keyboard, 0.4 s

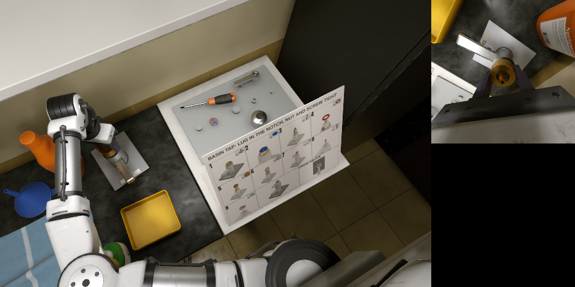R -331 748 302, 2 100 0, -99 2 13, 47. Base. Camera 871, -1 92 38, 100 1 0

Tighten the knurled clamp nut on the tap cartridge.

> e10 x10
